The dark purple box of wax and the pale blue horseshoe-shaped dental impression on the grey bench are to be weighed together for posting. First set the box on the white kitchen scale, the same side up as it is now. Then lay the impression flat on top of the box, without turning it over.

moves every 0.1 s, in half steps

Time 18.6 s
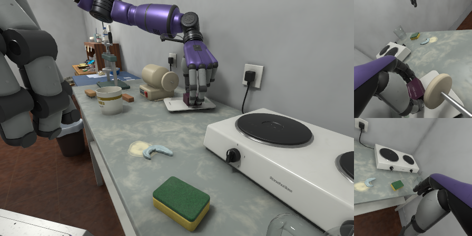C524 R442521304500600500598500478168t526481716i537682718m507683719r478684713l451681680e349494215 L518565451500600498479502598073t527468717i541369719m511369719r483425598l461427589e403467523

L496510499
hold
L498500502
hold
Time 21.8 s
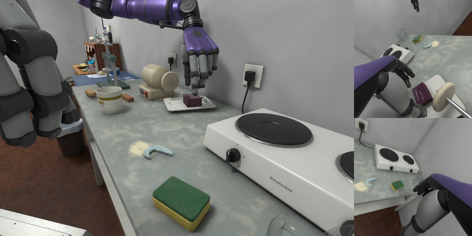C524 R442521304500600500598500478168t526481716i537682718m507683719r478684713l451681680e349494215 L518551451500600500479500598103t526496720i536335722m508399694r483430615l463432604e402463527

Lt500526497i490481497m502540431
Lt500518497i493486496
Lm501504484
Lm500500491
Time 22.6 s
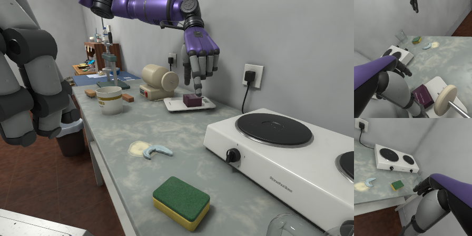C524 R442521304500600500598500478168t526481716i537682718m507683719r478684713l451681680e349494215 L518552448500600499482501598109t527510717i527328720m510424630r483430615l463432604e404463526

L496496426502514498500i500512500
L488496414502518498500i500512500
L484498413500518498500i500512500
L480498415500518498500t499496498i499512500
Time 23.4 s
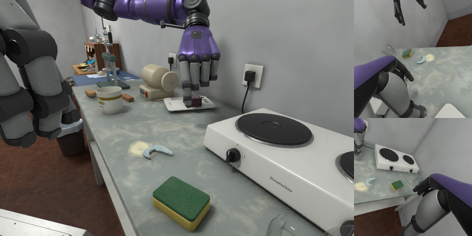C524 R442521304500600500598500478168t526482716i537682718m507683719r478684713l451681680e349494215 L510552412500600500507500600070t526488718i526360719m510424630r483430615l463432604e414466508

L466500420500518500500t500488500i500512498
L466500420500518500500t500489500i500512491
L465502418498518500500t500489500i501511486
L464502420498516500500t500490500i502512482e529508422
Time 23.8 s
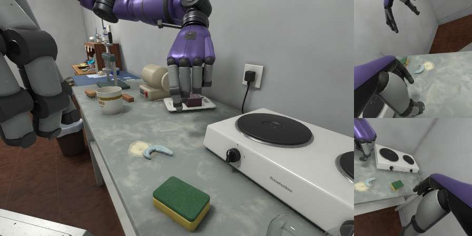C524 R442521303500600500598500478168t526481716i537682718m507683719r478684713l451681680e349494215 L504553397500600500519500598049t526475718i527375710m511424630r483430615l463432604e418468498

L464502422498516500500t500490495i502510488e532506419
L466500420498518500500t500490489i501503494e529506414
L466504420500518500500t501490485i500502499
L466508420500516500500t502490483
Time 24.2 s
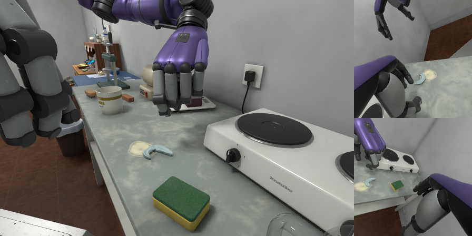C524 R442521304500600500598500478168t526481716i537682718m507683719r478684713l451681680e349494215 L497554378500600500534500594029t527458704i529383698m511424630r483430615l463432604e422469487

L466514422498516500500t501491494i500502499
L467526429498518500500t499498503i501506498m500500497r499500497l500499497
L471542438498516498500t500502503i500501500m501500500r499500500l501500500
L480548455500512498500t501499494m500500501r500500501l500500501
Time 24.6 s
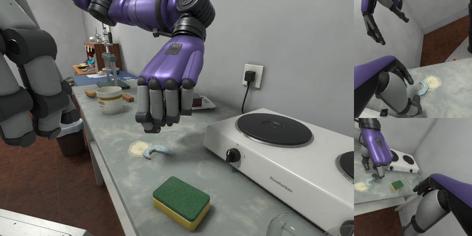C524 R442521303500600500598500478168t526481716i537682718m507683719r478684713l451681680e349494215 L490562363500600500546500589024t528455702i529386698m511424629r482430614l463432603e424473473

L490546480e504510436
L496528497t501498497
L499510506t500499500i500504498m500500498r500500498l501500498
L499498504t500499500i500500499m500500501r499500500l501500500
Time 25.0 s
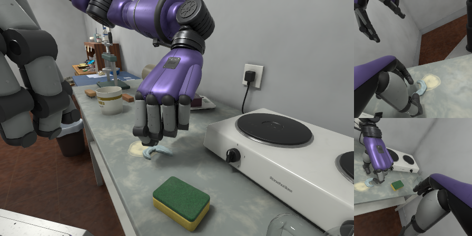C524 R442521304500600500598500478168t526481716i537682718m507683719r478684713l451681680e349494215 L490567362500600501547499588021t529453696i529387697m511424629r483430615l463432603e424474468

Lt500498499i500499500m500500501
Lr500500501
hold
hold
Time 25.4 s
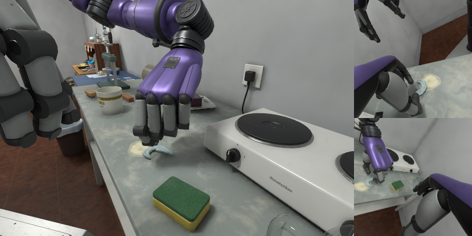C524 R442521304500600500598500478168t526481716i537682718m507683719r478684713l451681680e349494215 L490567362500600500546500589020t529451696i529385698m511424630r483430616l463432604e423475469

L498496500
hold
hold
hold
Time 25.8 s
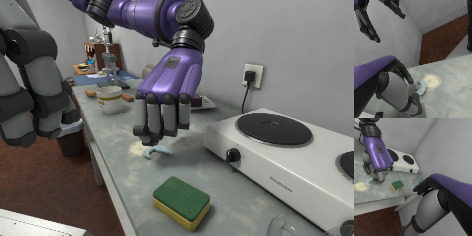C524 R442521304500600500598500478168t526481716i537682718m507683719r478684713l451681680e349494215 L490567362500600500546500589020t529451696i529385698m511424630r483430616l463432604e423475469

L498512502
L498526502
L498540502
L498542500498500500500
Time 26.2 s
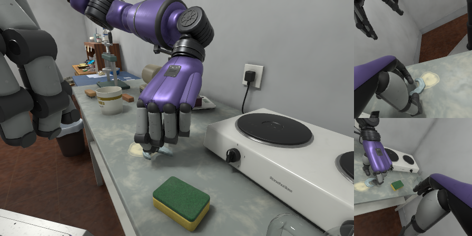C524 R442521304500600500598500478168t526481716i537682718m507683719r478684713l451681680e349494215 L490574362500600500547500588020t529451696i529385698m511424630r483430616l463432604e423476467

L496534501
L496522501
L498508500
hold
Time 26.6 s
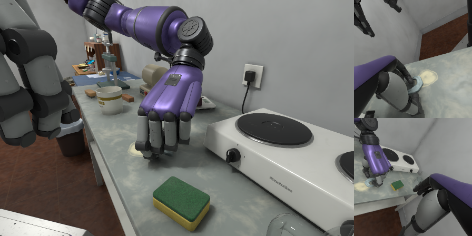C524 R442521304500600500598500478168t526481716i537682718m507683719r478684713l451681680e349494215 L490578361500600499547501588020t529451696i530385697m511424630r483430616l463432604e422479464

hold
Li499499501
Lt500495500i499503501
Lt500494500i500504501
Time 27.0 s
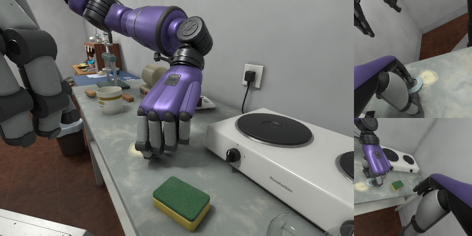C524 R442521304500600500598500478168t526481716i537682718m507683719r478684713l451681680e349494215 L490578361500600499547501588017t529448696i529386697m511424630r483430616l463432604e422479465

hold
Lt500497500i500505500
Li500505500
hold
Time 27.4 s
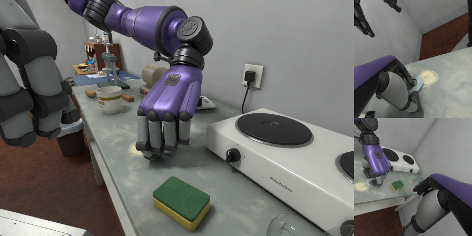C524 R442521304500600500598500478168t526481716i537682718m507683719r478684713l451681680e349494215 L490578361500600499547501588010t529444696i530391697m511424630r483430616l463432604e422479465

Lt500498500i500504501
Lt500498500i500504501
Lt500497500i500504500
Lt500497500i500505500
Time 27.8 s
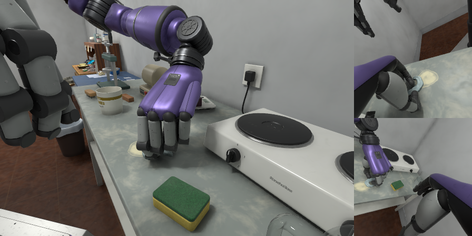C524 R442521304500600500598500478168t526481716i537682718m507683719r478684713l451681680e349494215 L490578361500600499547501588007t529442696i530394698m511424630r483430616l463432604e422479465

Lt500497500i501505500
Lt500497500i501505500m499499500
L497500506t500502500i501505500
Lt500503500i501504501
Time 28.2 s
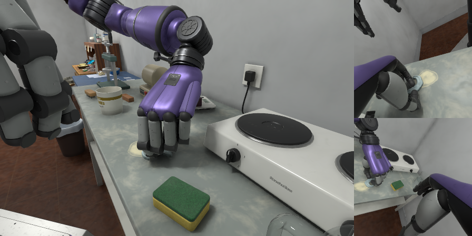C524 R442521304500600500598500478168t526481716i537682718m507683719r478684713l451681680e349494215 L490578361500600499547501588002t529440696i531398698m510424629r483430616l463432604e422479465

L497500504i501504500m499500501
Li501505500
Li501505500
Li501504500
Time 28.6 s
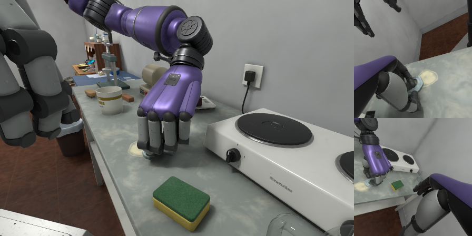C524 R442521304500600500598500478168t526481716i537682718m507683719r478684713l451681680e349494215 L490578361500600499547501589003t529443696i533404698m510424630r483430616l463432604e422479465

Lt501497500i500500499
Lt501494499i500501499m500500497r500499497l500500497
L498488502t501493498i500502498m501501494r500500495l501499495
L498474502r500500495
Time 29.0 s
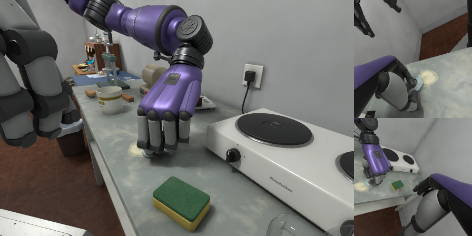C524 R442521304500600500598500478168t526481716i537682718m507683719r478684713l451681680e349494215 L490577362500600499547501589001t529441696i533403698m510425625r483430612l463431601e422479465

L498450500i500505498m501500494r500500495l502499496
L498432502i499505498m501500494r500499495l501499496e522468482
L499414504m501500494r500499495l501499496
L504412511m500500495r500499495l500499496
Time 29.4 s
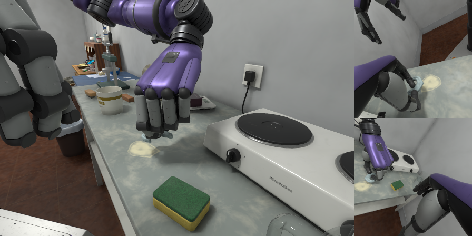C524 R442521304500600500598500478168t526481716i537682718m507683719r478684713l451681680e349494215 L490564362502600500546499589000t529440696i532403698m511425619r483429606l463430596e424474471

L505428517m500500495r499499495l500499496
L506456523m500500495r499499495l500499496
L501482515m500499496r499499496l500499496
hold
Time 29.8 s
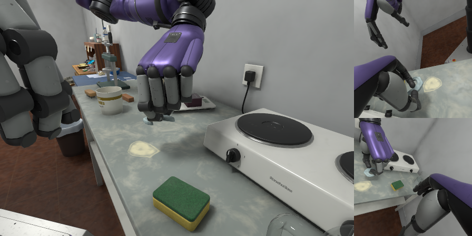C524 R442521304500600500598500478168t526481716i537682718m507683719r478684713l451681680e349494215 L491554365501600499547500589000t529440696i531404698m511424613r483428600l462428591e424470476

Lt500495499m500498498r500498498l500499498
Lt500497499i501503499m500498499r500497499l500499500
L499496504502500500500t500498499i501502499m500499502r500498502l501501502
L504498519502494500500i500502499m500500505r499500504l501502504
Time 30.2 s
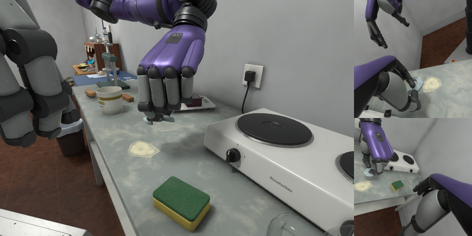C524 R442521304500600500598500478168t526481716i537682718m507683719r478684713l451681680e349494215 L491554366500600500546500589001t529440696i532404698m511422612r483426600l462428591e425470475

L511498539500490500500m500501506r500501505l501502504
L518498567500484500500l501501503
L524496588498478500500e489498545
L526498601498474500500t500497499e486496552
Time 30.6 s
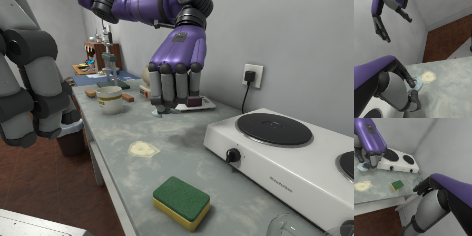C524 R442521304500600500598500478168t526481716i537682718m507683719r478684713l451681680e349494215 L495554378501600501536499593000t529440696i531403698m512423617r483427604l462430595e422470485

L527500603498474502500i501503499m500500499r499500499l501499499e482498550
L529500603500474502500t500496499i501504499m500499498r499499498l501499498
L529500603500474502500i501504498m500499497r499499496l500499497
L528498601500474500500m500499496r500499496l500499497
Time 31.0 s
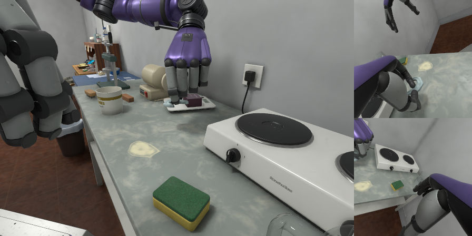C524 R443521304500600500598500478168t526482716i537682718m507683719r478684713l451681680e349495215 L503554402500600500515500599001t529440696i532404698m512422614r482426601l462428592e416469502

L527498603500474500500t500494498i501505498m500499496r500498496l500499497
L530498601502474500500m500499497e489490524
L530498601502474500500e492488523
L530498601502474500500e492490519
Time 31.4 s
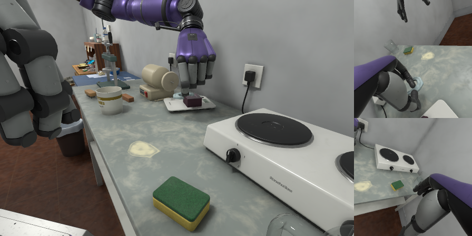C524 R442521304500600500598500478168t526482716i537682718m507683719r478684713l451681680e349494215 L510554424500600500494500600001t529439696i532404698m512421611r482425599l461427590e409466516

L527498603500474500500e491496517
L527500603500474498500e493498513
L528502601502476498500e494496509
L525510592502484498500e505500493
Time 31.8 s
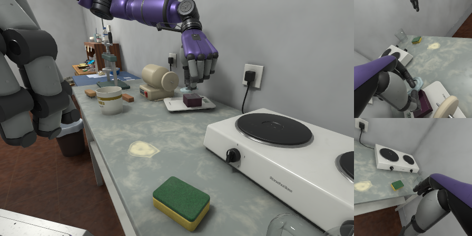C524 R442521304500600500598500478168t526481716i537682718m507683719r478684713l451681680e349494215 L516554445500600500476500597001t529439696i532404698m512421611r482425599l461427590e403464526

L521522579502492498500e515508476
L513532551e521516463
L504534523502498498500e524520460
L499528504e524518458
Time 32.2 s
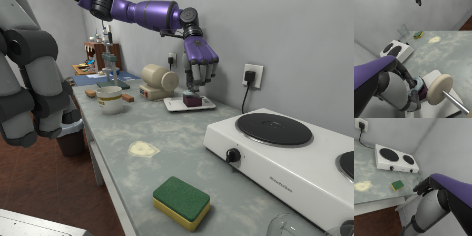C524 R442521304500600500598500478168t526481716i537682718m507683719r478684713l451681680e349494215 L519561455499600499474501596001t529439696i532404698m512421611r482425599l461427590e402465526

L496520497504500499500e526514458
L496508497
hold
L498496500
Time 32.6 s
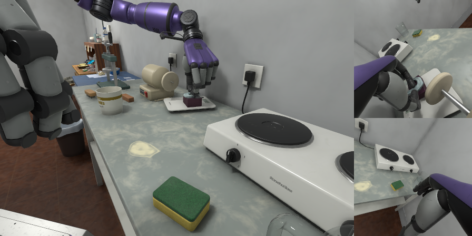C524 R442521304500600500598500478168t526481716i537682718m507683719r478684713l451681680e349494215 L519563455499600500474499597000t529439696i532404698m512421611r482425599l461427590e402466525

hold
hold
hold
Lt499498499i500503499
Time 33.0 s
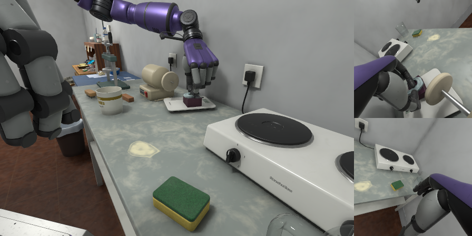C524 R442521304500600500598500478168t526481716i537682718m507683719r478684713l451681680e349494215 L519563454500600501474499597000t529439696i532404698m512421611r482425599l461427590e402466525

L498496502t500501500i500501500l500500501
Lt500502500i500498500l500500501
Lt501503500i500497500l501500500
Lt501504500i500495500l501500500
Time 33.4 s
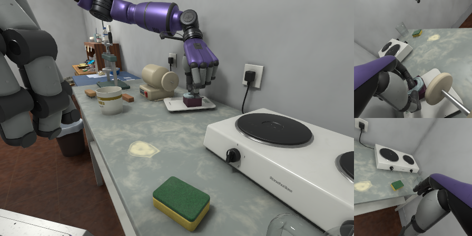C524 R442521304500600500598500478168t526481716i537682718m507683719r478684713l451681680e349494215 L519563455500600500474499597003t529441696i532402698m512421611r482425599l461427590e402466525

Lt500507500i498490500m500501505r500501503l501501503
Lt500507500i498487500m500501510r500500506l501503505
L498494500t500504500m499501510r500501508l502505507
L498482500t500501500m499500510r500501505l502504506
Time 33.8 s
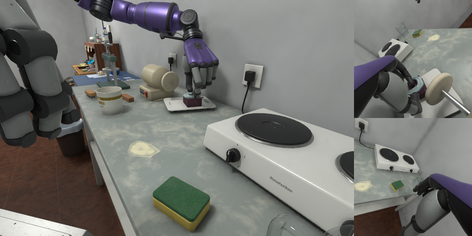C524 R442521304500600500598500478168t526481716i537682718m507683719r478684713l451681680e349494215 L519563455500600500474500597017t529449696i530389698m511423620r483426605l462431595e402466525

L496466499m499501509r500505507l502502505
L495442495m500502506r500504506l501500503
L495424485m500500503r500503506l501500503
L491420460m500500502r500500504l500500503
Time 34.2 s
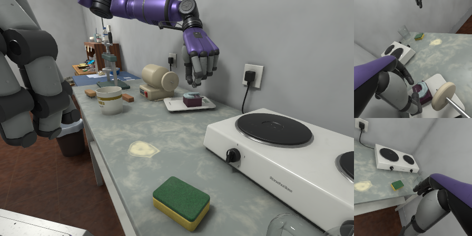C524 R442521304500600500598500478168t526481716i537682718m507683719r478684713l451681680e349494215 L519550452501600501474500596017t529449696i530387698m511424628r483431613l463433601e402462528

L483430432l500499502e532484470
L478448412l500499502
L480458413
L481472429
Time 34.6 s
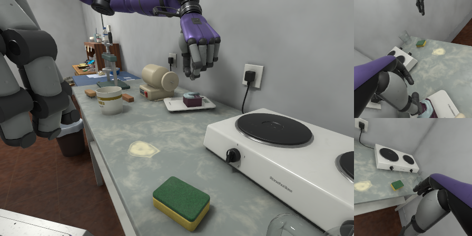C524 R442521303500600500598500478168t526481716i537682718m507683719r478684713l451681680e349494215 L514540435500600502474498596016t529449696i530387698m511424630r483430615l462432604e404459527

L487480453
L494490478
L495496495
hold
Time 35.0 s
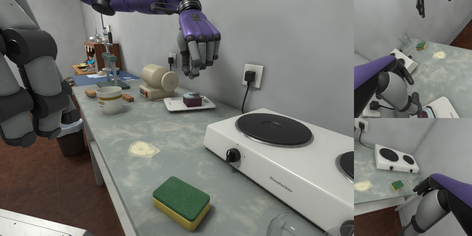C524 R442521304500600500598500478168t526482716i537682718m507683719r478684713l451681680e349494215 L513538430500600501474499597016t529449696i530387698m511424630r483430615l462432604e405459526

hold
hold
hold
hold
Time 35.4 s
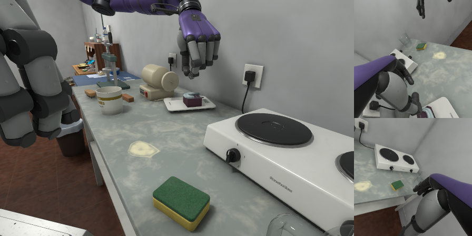C524 R442521304500600500598500478168t526481716i537682718m507683719r478684713l451681680e349494215 L513538430500600500474499597016t529449696i530387698m511424630r483430615l462432604e405459526

hold
hold
hold
hold
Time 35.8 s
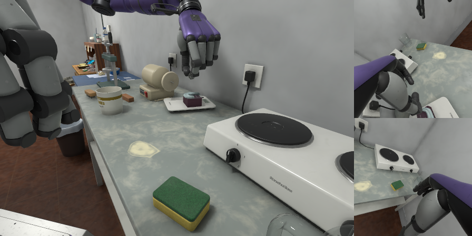C524 R442521304500600500598500478168t526481716i537682718m507683719r478684713l451681680e349494215 L513538430500600500474500597016t529449696i530387698m511424630r483430615l462432604e405459526

hold
hold
hold
hold
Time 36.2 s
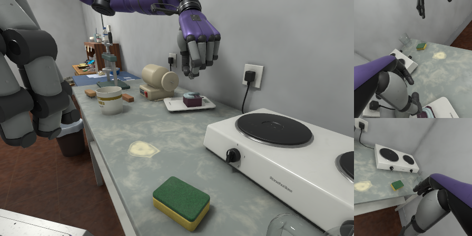C524 R442521304500600500598500478168t526481716i537682718m507683719r478684713l451681680e349494215 L513538430500600500474499597016t529449696i530387698m511424630r483430615l462432604e405459526

done
